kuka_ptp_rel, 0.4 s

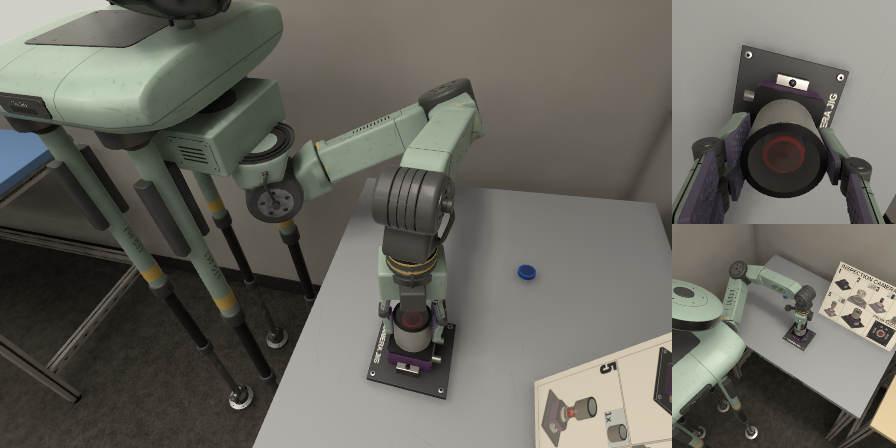R joints -37 103 67 121 67 102 161, 559 -166 91, 0 0 -100, -94 -33 0, 55. Torso joints 617. Base. Camera 661 -483 624, -39 62 -68, 90 42 -14

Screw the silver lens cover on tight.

PTP_REL {A1 -0.77, A2 1.80, A3 0.91, A4 0.03, A5 -0.98, A6 -1.76, A7 -11.34}
GRIP(66.5)
